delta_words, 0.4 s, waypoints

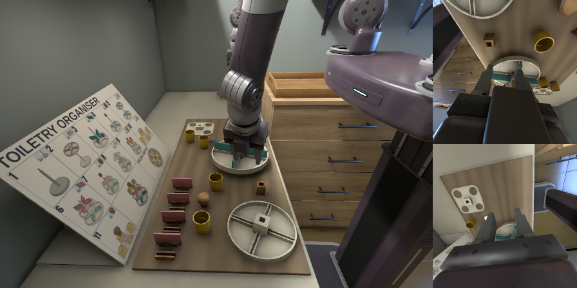R 82 240 834, 0 100 0, 100 0 -4, 42. L 77 331 474, 14 93 35, -92 -1 38, 50. Base. Camera 449, -1 52 85, 100 2 0

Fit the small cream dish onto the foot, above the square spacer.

R right 0 L right 17 down 25 near 149 tipnear 11 cw 5 tipleft 4 B500500500
